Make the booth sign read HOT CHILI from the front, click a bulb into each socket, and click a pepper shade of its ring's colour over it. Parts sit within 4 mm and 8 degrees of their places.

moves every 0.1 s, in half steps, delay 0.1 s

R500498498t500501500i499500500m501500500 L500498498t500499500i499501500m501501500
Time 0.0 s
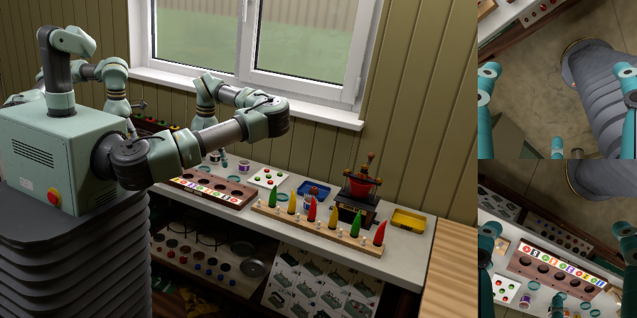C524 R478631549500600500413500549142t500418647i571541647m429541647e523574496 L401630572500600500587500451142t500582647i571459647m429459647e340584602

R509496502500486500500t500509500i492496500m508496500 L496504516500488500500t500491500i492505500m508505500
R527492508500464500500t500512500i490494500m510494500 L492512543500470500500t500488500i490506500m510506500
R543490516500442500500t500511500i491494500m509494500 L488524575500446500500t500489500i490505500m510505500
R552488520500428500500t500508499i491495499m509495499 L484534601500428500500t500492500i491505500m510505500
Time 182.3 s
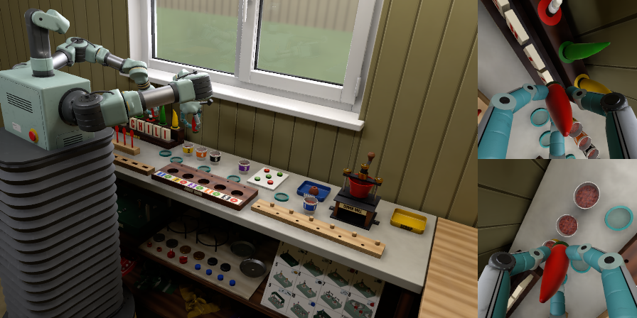C524 R451650681518593532456537418023t500482645i517511646m483511646e458583598 L397650719522591536543458580023t500520646i519490647m485491646e313578700

B501559513
B501555512
B501551511
B501546510
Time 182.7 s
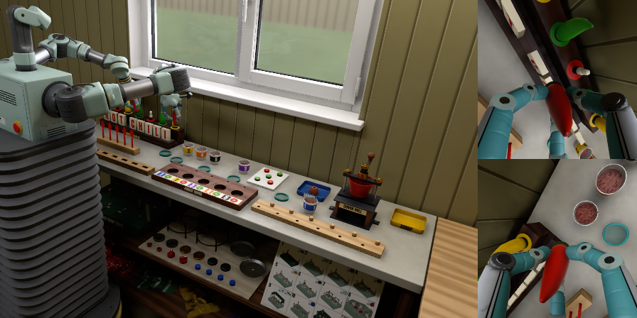C524 R428650699517593533459537417023t500482645i517511646m483511646e438583616 L372650735520591537540458581023t500520646i519490647m485491646e290578713

B501542509
B501538508
Rt500519490i469487479 Lt501485493i476514485m518510490 B501533507
R501498496 B501527506
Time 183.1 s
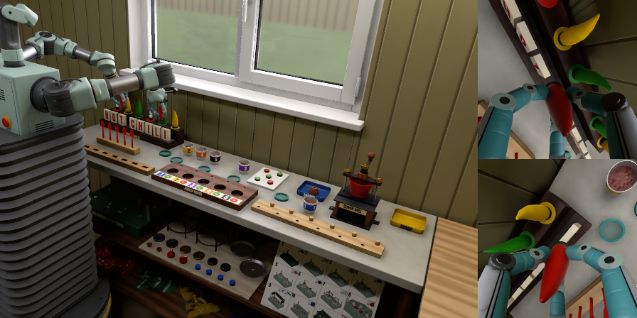C524 R411650711517593533461537416023t500482645i517511646m483511646e425583627 L355650745519591537538458582023t500520646i519489647m485491646e273578721

B501522505
B501517503
B501512502
hold
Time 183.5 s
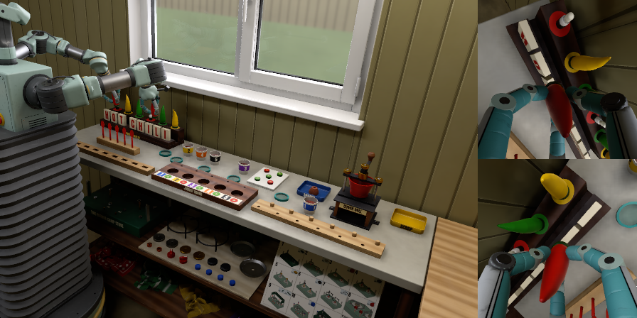C524 R402650717516593533462537415023t500482645i517511646m483511646e418583633 L346650751519591538537458583023t500520646i518489646m484491646e266578725

hold
hold
hold
hold
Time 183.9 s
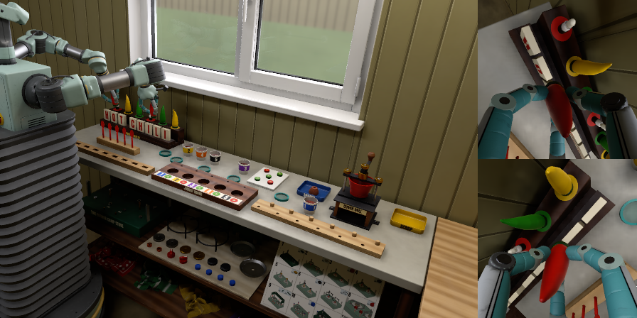C524 R402650718516593533462537415023t500482645i517511646m483511646e418583633 L345650751519591538537458583023t500520646i518489646m484491646e266578725

hold
R495496503502500500500 L495498503502500500500
R487494524509504496500 L489494523511504495500
R477490549518508491500 L483492548522508488500
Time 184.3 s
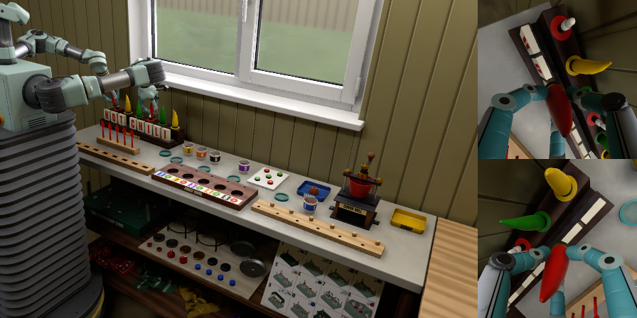C524 R402650718516593534462537415023t500482645i517511646m483511646e418583633 L345650752519590538537457583023t500520646i518489646m484491646e265578725

R464486579529512484500 L477488572531510484500
R453484599536514480500 L471488588536512480500
R448484606540516478500 L468488595540514479500
R453488601538516480500 L468488593540514479500t501485493i476515484m518509490
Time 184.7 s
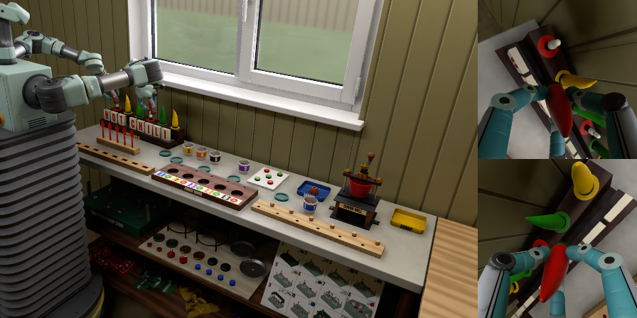C524 R397648730525585545460552424023t500482645i517511646m483511646e411584642 L342649763528582551537442573023t500520646i518489646m484491646e256581727

R463494582522514490500i469486479m532484477 L475492579533512483500
R476500560502510501500 L480496561518510491500
R487508536483504513500 L488502542499506504500
R495512520472502520500 L493504529479504516500
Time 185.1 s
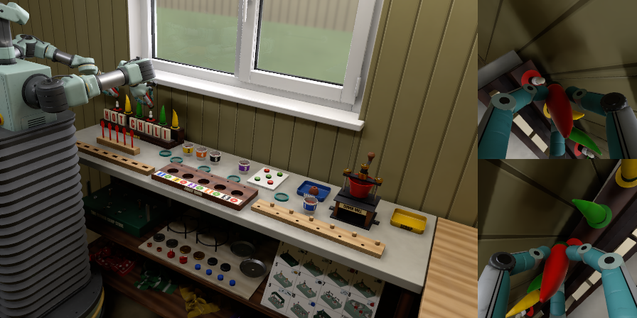C524 R392648744533579552458561433023t500482645i517511646m483511646e402587652 L338648776538570560536429560023t500520646i518489646m484491646e249586728

R498510507475500517500 L500508516467502523500
L502508508463500524500
L502504501471500518500
L501500496e534492496
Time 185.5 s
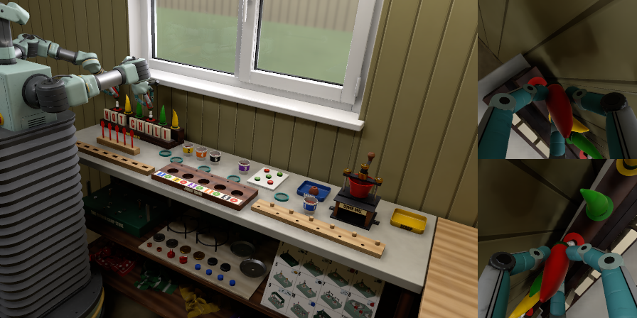C524 R391650746527587541454549426023t500482645i517511646m483511646e398587655 L337650779529583548544444570023t500520646i518489646m484491646e256584727

Le520494497
hold
hold
hold
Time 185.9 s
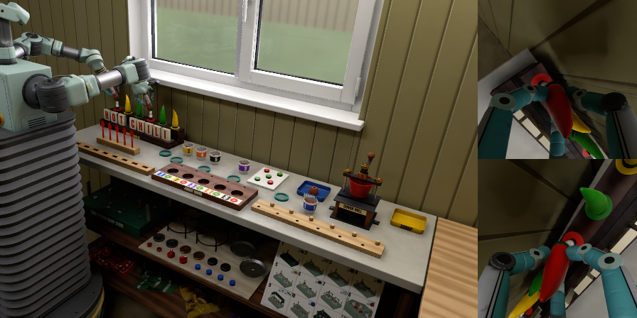C524 R391650745526587541454549426023t500482645i517511646m483511646e398587655 L337650779527586544546448572023t500520646i518489646m484491646e257582727

hold
hold
R501498496 L503498495
R503498495
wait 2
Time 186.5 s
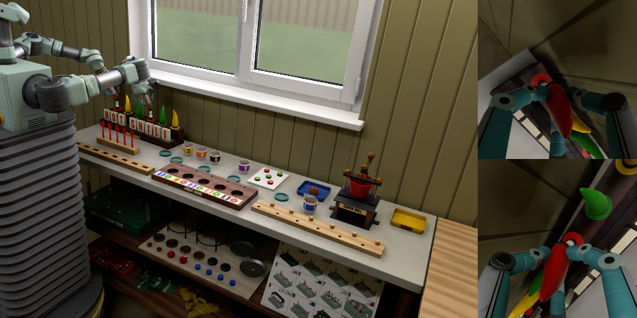C524 R391650745527587541453549426023t500482645i517511646m483511646e398587655 L338651779527586544546448573023t500520646i518489646m484491646e258582727

L501496496
R501496496 Lt501485493i476516484m518508491
hold
Rt500518491
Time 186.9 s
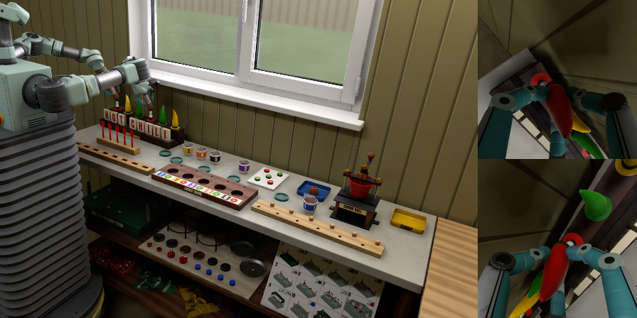C524 R392650745527587541453549426023t500482645i517511646m483511646e399587654 L338650779527586544546448573023t500520646i518489646m484491646e258582727

R501500498497500503500t500526484i461480467m539479465 L499500496t501479488i470520476m525513484
R502504501488500509500t500529483i460479464m541478462 L500506498498502500500t501477487i468521474m527514482
R503512503485500512500t500529482i459479463m541478461 L500516498496502501500t501477487
R502520501485500512500 L500524498t501477488m527514482
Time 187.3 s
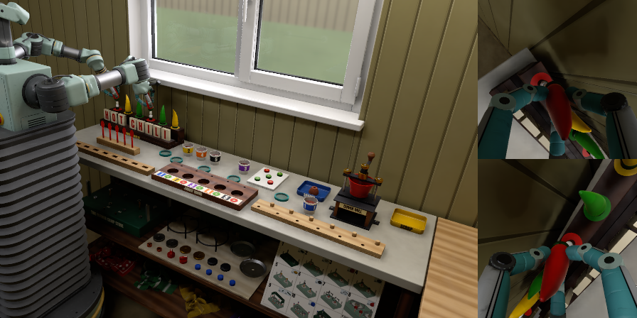C524 R392651746524590537452544424022t500483645i517510646m484511646e397588656 L338651779527586543546449573023t500519645i518489646m485491646e258583727

R500528500 L499530496t501477488i467521474
R500534498 L499534496t501477488
R500536498495500503500 L500536498497500503500t501477488
R502538500491500506500 L502538501490498509500t501477488
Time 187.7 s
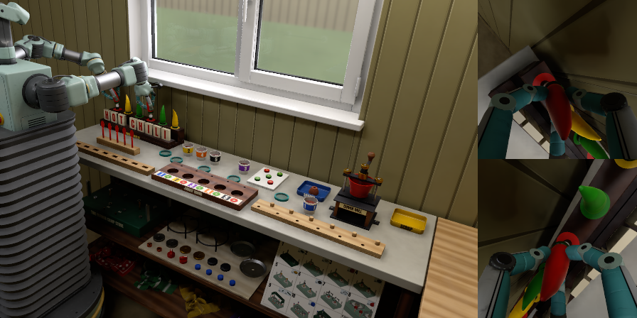C524 R392656746521592533450539422022t500483645i517510646m484511646e395592658 L338657779527587542547450573023t500519645i518489646m485491646e259586727

R505536503484500510500 L506534507479498516500t501477488
R508534506481500513500 L507532511469498522500t501477488
R505532505479500514500 L508530508465500523500t501476487i467522473m528514481
R502530501 L507528504t501474485i465522470m530515479
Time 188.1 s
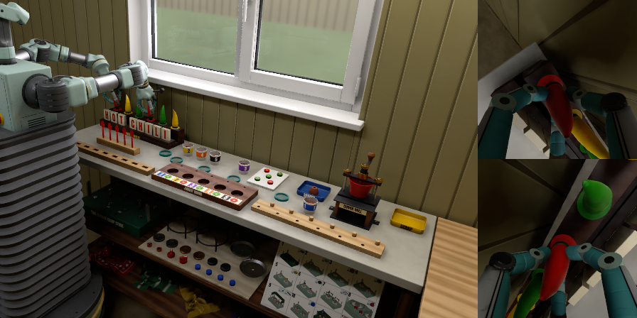C524 R393662747516595525449530419022t500483645i517510646m484511645e391595661 L339662780519593532549463579023t500520646i518489646m485491646e266589727

R501530498i458480462m539477462 L504528499485502508500t501477487i468521473m527513482
R499530494 L501528496t501477487
R498532492 L499536494t501474485i465522471m530515480
R500542494i458481464m539477464 L499544496t501470482i463523467m533516476
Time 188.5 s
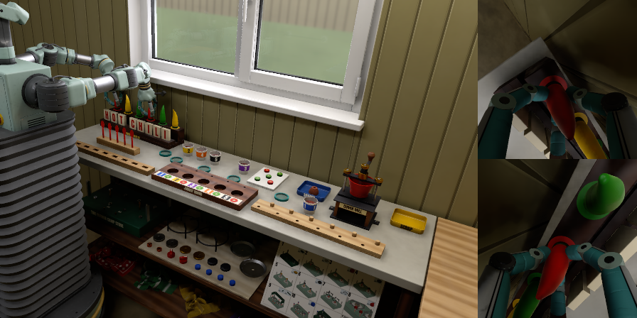C524 R393665747513597521448525418022t500482646i517509645m484510645e383599665 L339665780515596524552472581022t500521646i518491645m485493645e275594725

R501548496 L500550498t500467478i461521467m538520466
R501548498t500533478i461479467m538478467 L500550498t500466477i461521467
Li461520468
Lt500464477i461519469
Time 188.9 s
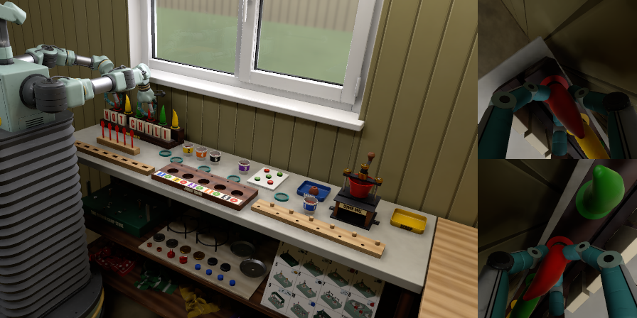C524 R392666747513597522448526419022t500479646i517506643m484507644e382601665 L339666780516596525552471580022t500523646i518493643m486496643e277595724

hold
hold
R501520498498500500500t500525487i473487483m527486483 L500520498498500500500t500475487i472513483m526512482
R499500496t500506497i492497497m507496497 L499500496t500494498i492504498m507503497
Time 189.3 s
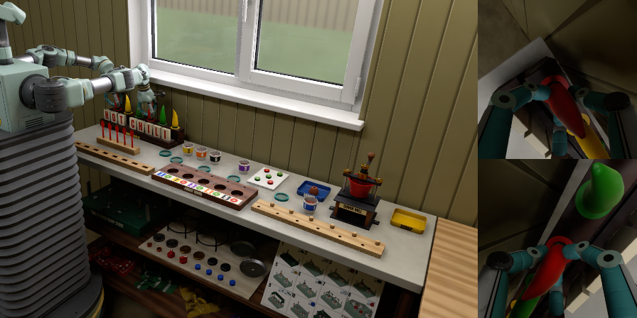C524 R392666747513597523448526419022t500478646i517505643m484507644e382601665 L339666780515596525552471580022t500523646i518494643m486497643e277596724

R501496496500500500500t500499500i500501501m500500501 L499494496500500498500t500501500i500500501m499499501
R501492498502500500500t500498500i501502500m499501500 L500492498501500498500t500502500i501499500m498499500
R501476496514500490500t500497500i502502500m498501500 L499482496514500490500t500503500i502499500m498499500
R498454492525500483500t500495500i503503500m496502500 L497470495529500482500t500505499i503498500m494496500
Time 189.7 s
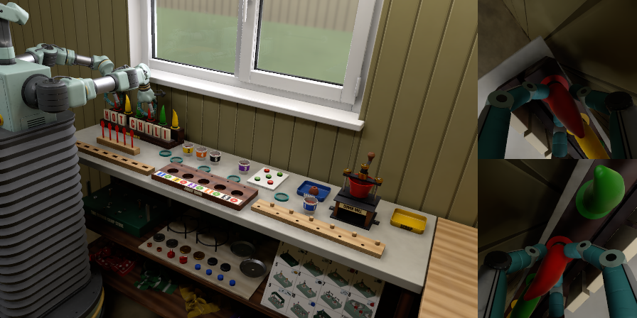C524 R392666747514596523448527419029t500476646i520508644m481509645e386599663 L339666780516595525551470580028t500526646i521491644m483495644e273593725

R497432488534500479500t500493500i508507501m492505501 L496456493539500476500t500506500i507494502m489491502
R496420483534500481500i507507502m491507501 L497446486541502473500t500504500i507493502m489489502
R504422468525500485500m494505502 L499436482533502477500i504495502m493493503
R513428453i502503501m498503501 L504430476523502484500m498497501
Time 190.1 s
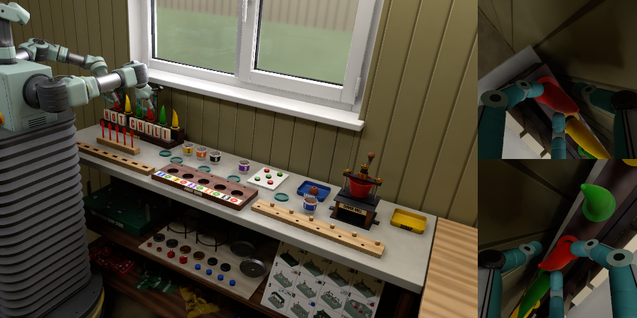C524 R393655746524589539452546425046t500469647i527514646m472515646e398590656 L339659780527586544547448572047t500532646i528485646m472485646e260587727

R519436437t500499500 L513430464512500491500
R517442421499500502500 L521436445i500499500
R498448402491500506500 L521448420498500500500m500499500
R471452388484500510500 L516462399493500504500
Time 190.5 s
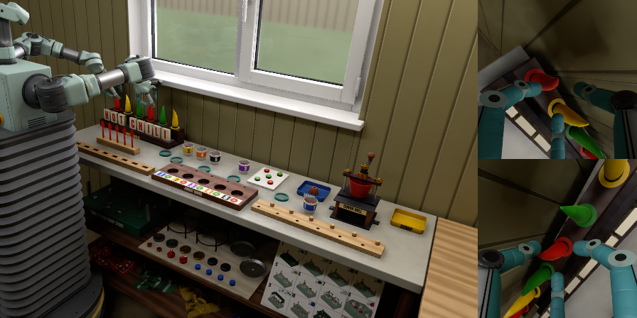C524 R395647738525588541452548426047t500468647i527515646m472516646e404584649 L341650775531582548544443569047t500532646i528484646m472485646e258582727

R448458375477500514500 L497484381487500507500
R433462375473500517500 L479506369482500511500
R434468387473498517500 L463524363479500514500e497480495
R443474405477500514500 L458532360477500516500e499484496
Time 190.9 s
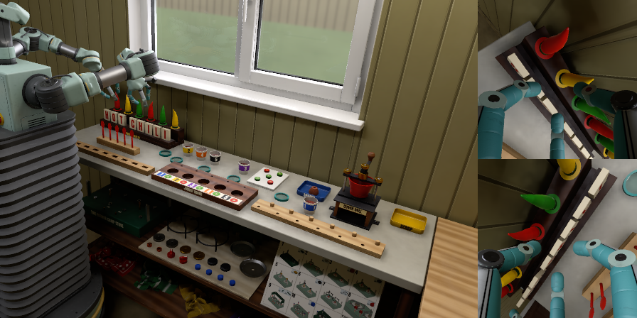C524 R387640717517594529449534421048t500468647i527515646m472516646e412575639 L340648754527587542547451573048t500532646i528484646m472484646e257575725

R461484436484500510500 L454534359475500517500e499486496
L451528370475500517500
L441498420477500516500
L433464482481500513500
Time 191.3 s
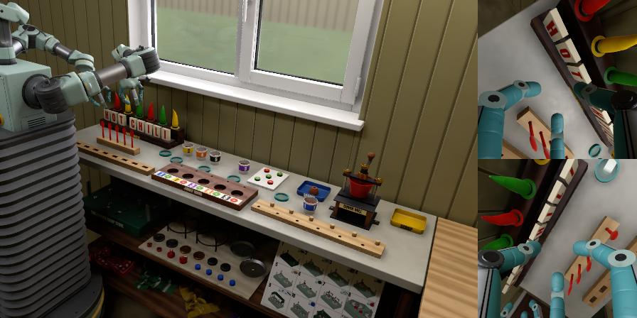C524 R382638709513596523448526419048t500468647i527515646m472516646e413573636 L333653734519593530550464579048t500532646i528484646m472484646e256573725

L435436545
L441424585
L452426595
L463436584498500500500
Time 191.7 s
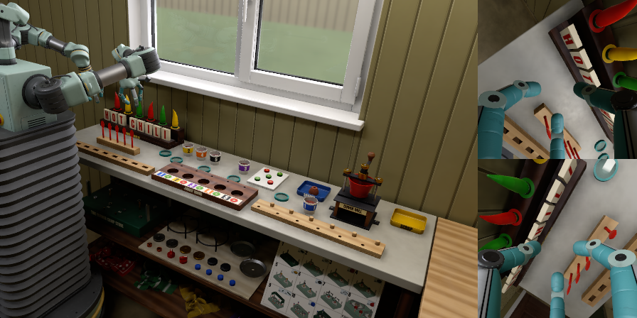C524 R382638709513597523448526419048t500468647i527515646m472516646e413573636 L323643743516595525551470580048t500532646i528484646m472484646e246568723

L477456555
hold
hold
hold
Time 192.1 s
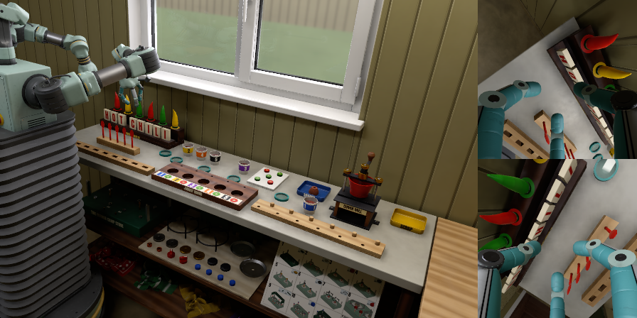C524 R382638709513597523448526419048t500468647i527515646m472516646e412573636 L321638750516596524552471581048t500532646i528484646m472484646e243567723

hold
L500498498
hold
hold
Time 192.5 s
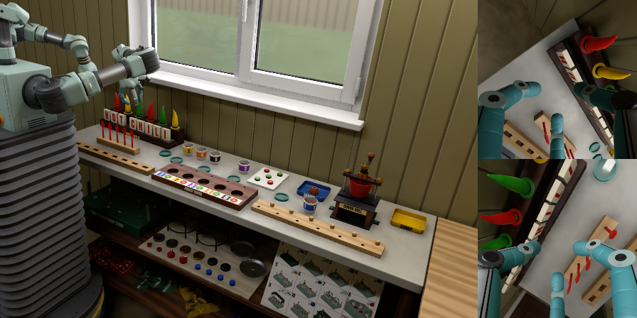C524 R382638709513597523448526419048t500468647i527515646m472516646e412573636 L321638750516596524551471581048t500532646i528484646m472484646e243567723

hold
hold
hold
hold
